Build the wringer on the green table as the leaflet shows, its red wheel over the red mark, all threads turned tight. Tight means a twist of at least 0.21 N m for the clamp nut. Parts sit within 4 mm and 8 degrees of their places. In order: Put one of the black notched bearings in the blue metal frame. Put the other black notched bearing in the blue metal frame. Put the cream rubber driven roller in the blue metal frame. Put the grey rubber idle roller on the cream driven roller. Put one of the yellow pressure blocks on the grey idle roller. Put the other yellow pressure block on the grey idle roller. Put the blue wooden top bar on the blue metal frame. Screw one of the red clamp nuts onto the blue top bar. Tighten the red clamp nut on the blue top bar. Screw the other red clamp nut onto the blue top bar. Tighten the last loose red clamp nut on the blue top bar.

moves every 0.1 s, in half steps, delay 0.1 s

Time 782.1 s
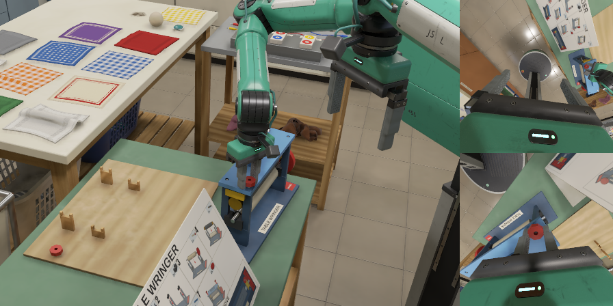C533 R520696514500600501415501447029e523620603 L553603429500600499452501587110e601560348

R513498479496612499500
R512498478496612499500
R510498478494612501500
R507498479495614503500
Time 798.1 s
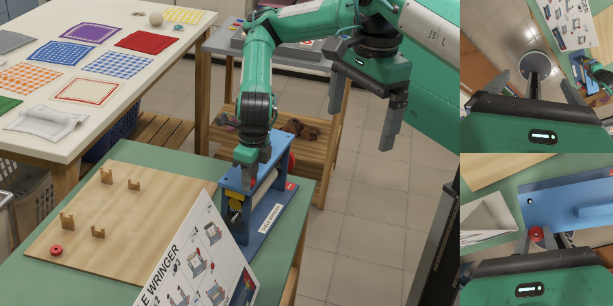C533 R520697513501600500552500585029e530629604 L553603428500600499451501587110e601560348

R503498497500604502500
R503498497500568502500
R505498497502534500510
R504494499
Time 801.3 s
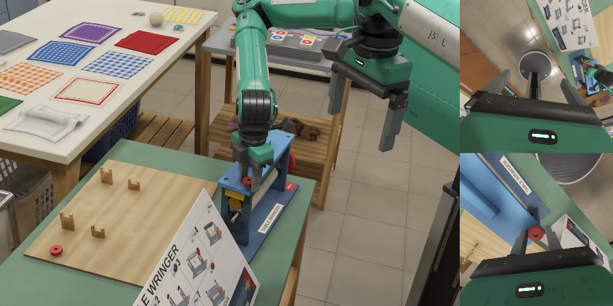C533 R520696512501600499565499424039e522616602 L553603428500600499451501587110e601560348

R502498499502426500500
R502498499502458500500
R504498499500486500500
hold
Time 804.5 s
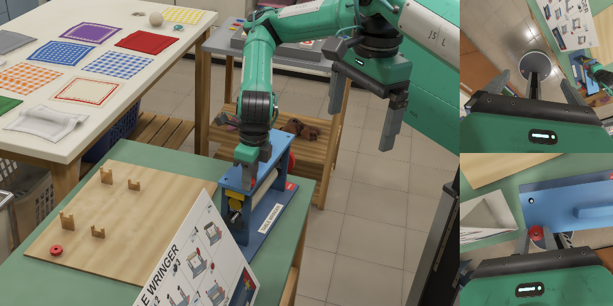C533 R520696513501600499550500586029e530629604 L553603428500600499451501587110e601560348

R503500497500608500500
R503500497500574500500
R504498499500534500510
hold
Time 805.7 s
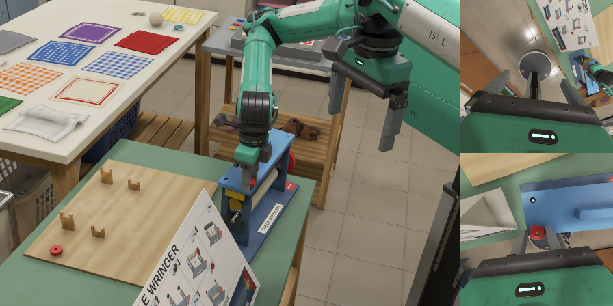C533 R521696512501600500527500596039e530629604 L553603428500600499451501587110e601560348

R502498500500392500500
R502498500500392500500
R502498499500392500500
R504498499498392500500
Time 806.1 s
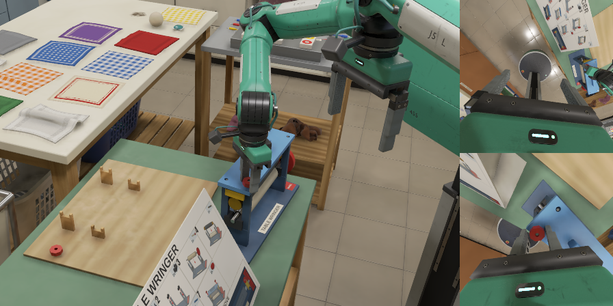C533 R520696512501600500447500585039e527626604 L553603428500600499451501587110e601560348

R504498501498394500500
R502498500500394500500
R502498499500392500500
R502498499500392500500e487486495
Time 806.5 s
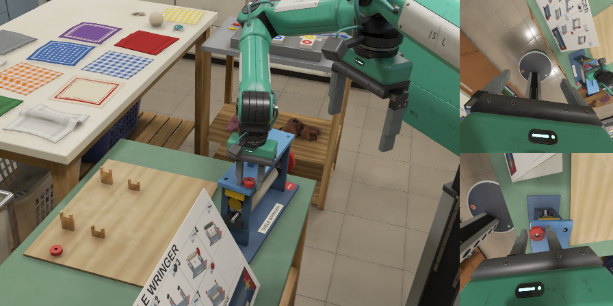C533 R521696512501600500402501519039e526623603 L553603428500600499451501587110e601560348

R502498500500392500500
R502498499500392500500
R504498499500392500500
R504498499500392500500
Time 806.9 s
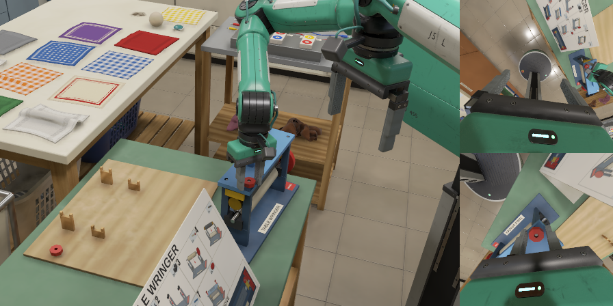C533 R521697512501600500419500441039e524620603 L553603428500600499451501587110e601560348

R502498500500392500500
R502498499500392500500
R502498499500392500500
R502498499500392500500
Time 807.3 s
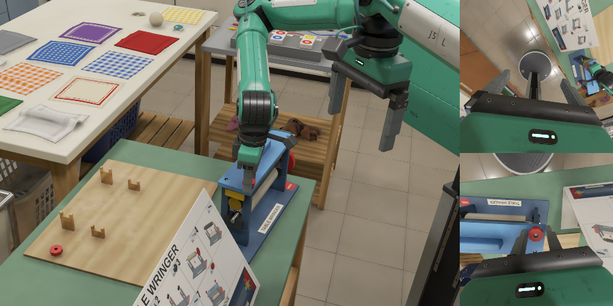C533 R521697512501600500488500401039e523619603 L553603428500600499451501587110e601560348

R502498500500392500500e491488494
R502498500500392500500
R502498499500396500500
R504498499500406500500
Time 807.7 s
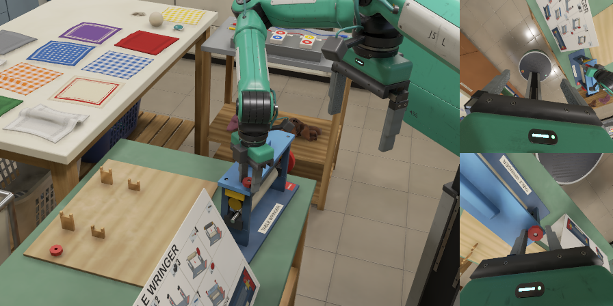C533 R520696512501600499565499424039e521616602 L553603428500600499451501587110e601560348

R502498499502426500500
R502498500502458500500
hold
hold
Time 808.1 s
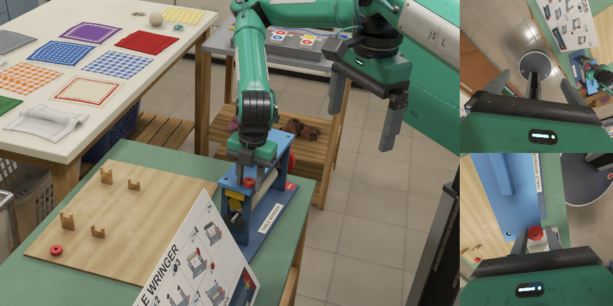C533 R520697512501600500592499460039e521615602 L553603428500600499451501587110e601560348

hold
R502498500500490500500
R502498500500480500461
hold
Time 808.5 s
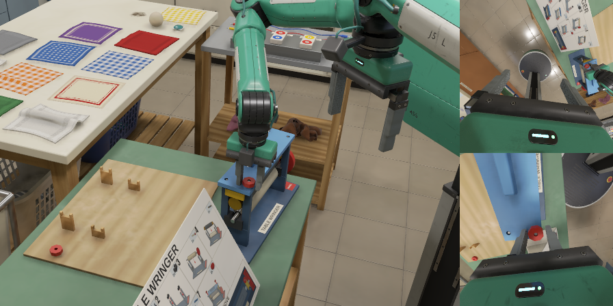C533 R520697512501600500594499465039e521615602 L553603428500600499451501587110e601560348

R502498500500504500500
R504498501500528500500
R504498501500552500500
R504498501500572500500e500502500
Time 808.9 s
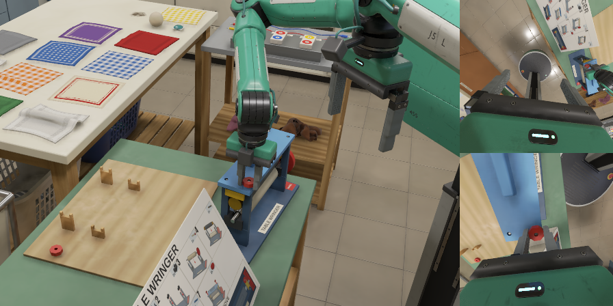C533 R520697512501600500589499455029e521615602 L553603428500600499451501587110e601560348

R504498501500584500500
R504498499500588500500
R504498499500590500500
R504498499500590500500
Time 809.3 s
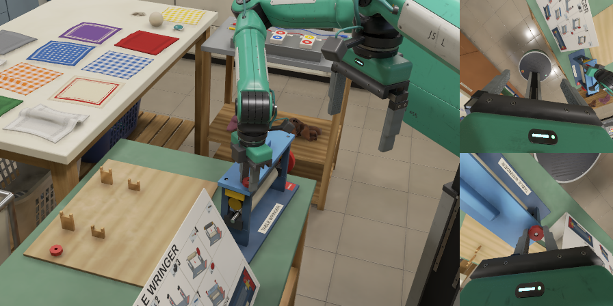C533 R520697513501600500545499411029e521616602 L553603428500600499451501587110e601560348

R504498499500590500500
R504498499500588500500
R504498499500586500500
R504498499500580500500
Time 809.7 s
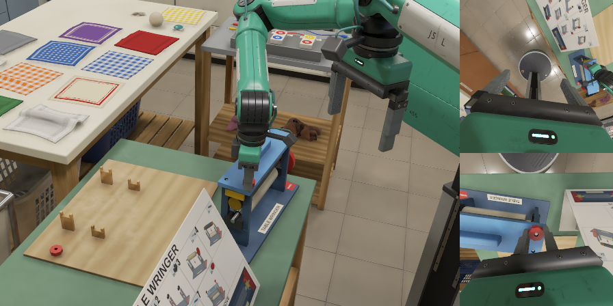C533 R520697513501600499478500402029e523618603 L553603428500600499451501587110e601560348

R504498499500570500500
R505498497502562500500e497504497
R505498497502556500500
R505498497500548500500
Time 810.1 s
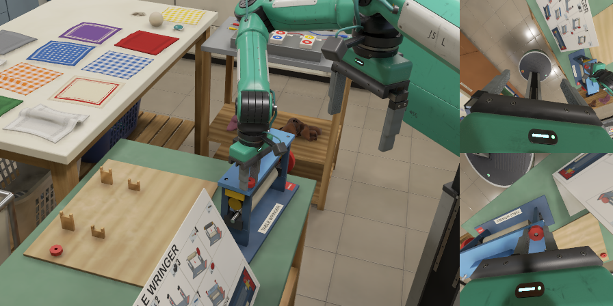C533 R520697513501600499433500426029e524619603 L553603428500600499451501587110e601560348

R505498497500542500500
R505498497500540500500
R505498497500538500500
R505498497500540500500
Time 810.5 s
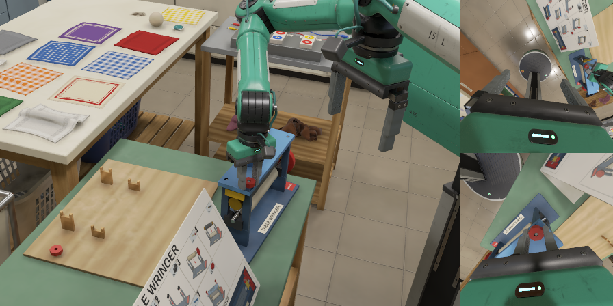C533 R520697513501600499412500452029e524620603 L553603428500600499451501587110e601560348

R503498497500540500500
R503498497500538500500
R503498497500540500500
R503498497500540500500
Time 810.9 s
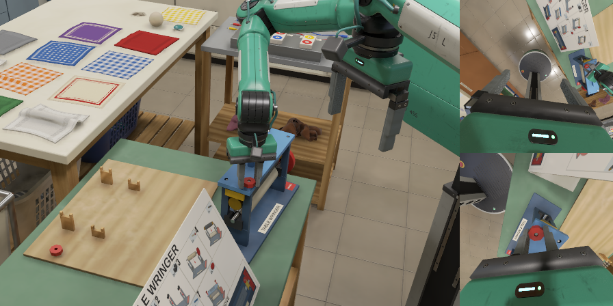C533 R520697513501600499402501480029e525621604 L553603428500600499451501587110e601560348

R503498497500540500500
R503498497500538500500
R503498497500538500500
R503496497500540500500
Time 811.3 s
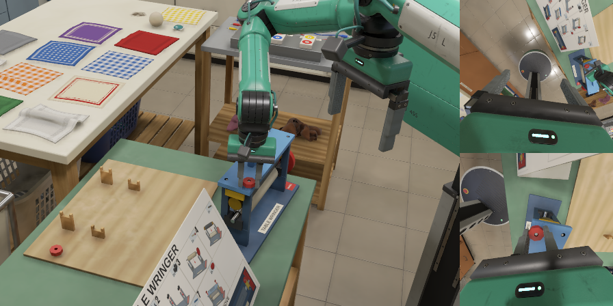C533 R520697513501600499401501511029e525622604 L553603428500600499451501587110e601560348

R503496497500540500500
R503496497500538500500
R503496497500540500500
R503496497500540500500
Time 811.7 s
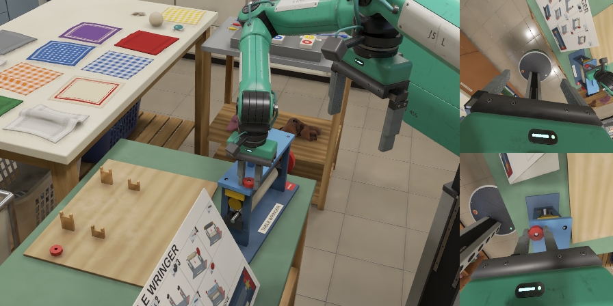C533 R520697513500600499408501540029e526623604 L553603428500600499451501587110e601560348

R503496497500540500500
R503496497500540500500e497502495
R503496497500540500500
R503496497500538500500
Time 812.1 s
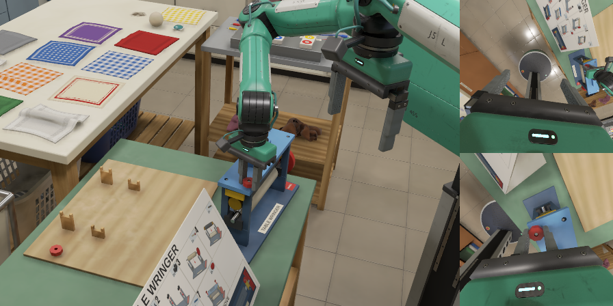C533 R520697513500600500425501566029e527624604 L553603428500600499451501587110e601560348

R502496499500538500500
R500496498500540500500
R500496498500540500500
R500496498500538500500
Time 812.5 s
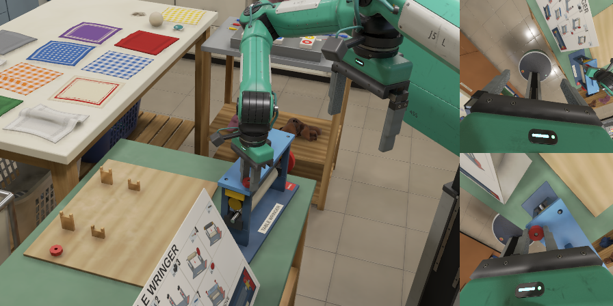C533 R520697513501600500449500586029e527625604 L553603428500600499451501587110e601560348

R500496498500540500500
R500496498500540500500
R500496498500540500500
R500496498500540500500
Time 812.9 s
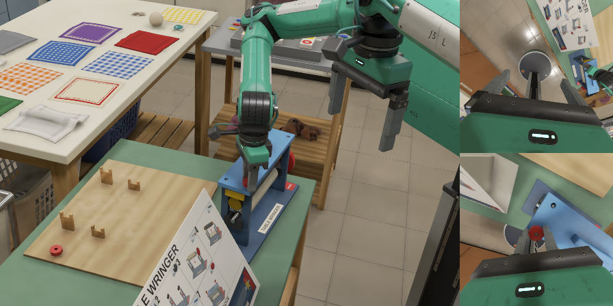C533 R521697513501600500476500597029e528626604 L553603428500600499451501587110e601560348

R500496498500540500500
R500496498500540500500
R500496498500540500500
R500496498500540500500
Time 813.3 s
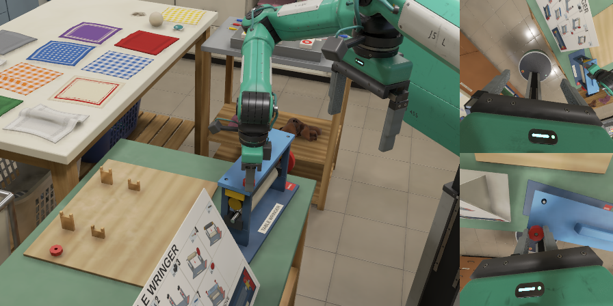C533 R521697513501600500507500600029e529628604 L553603428500600499451501587110e601560348

R500496498500540500500
R502496499500540500500e498500500
R502496500500540500500
R502496500500538500500
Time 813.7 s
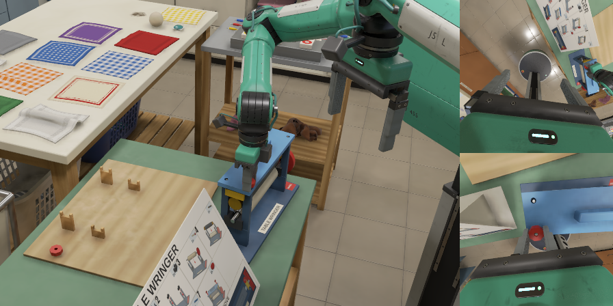C533 R520697513501600500537500593029e529628604 L553603428500600499451501587110e601560348

R502496500500538502500
R502496500500540502500
R502496500500540500500
R502496500500540500500
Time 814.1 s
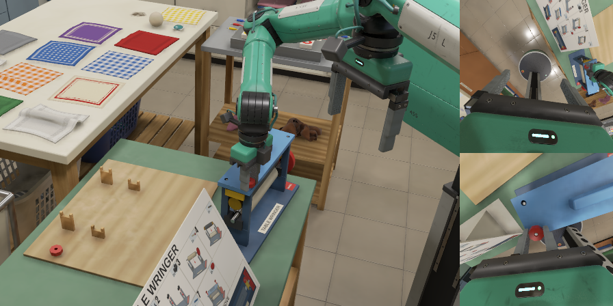C533 R520697513501600500563500577029e530629604 L553603428500600499451501587110e601560348

R502496500500540500500
R502496500500540500500
R502496500500538500500
R502496500500530500500
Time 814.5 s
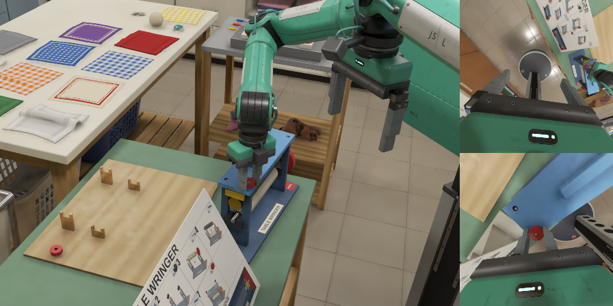C533 R520697512501600500584499555029e531631604 L553603428500600499451501587110e601560348

R502496500500520500500
hold
hold
R502496500500498502510
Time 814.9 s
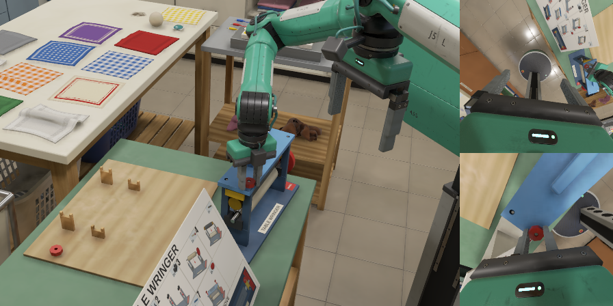C533 R520697512501600499590499544029e532632604 L553603428500600499451501587110e601560348

R502496500500492502500
R504498501500468500500
R504498499502442500500
R502498499500416500500
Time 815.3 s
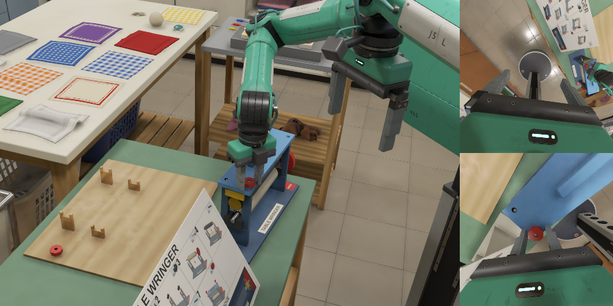C533 R520697513501600499581500558039e532631605 L553603428500600499451501587110e601560348

R502498499500398500500
R502498499500392500500
R504498499500390500500e484482496
R502498500500388500500
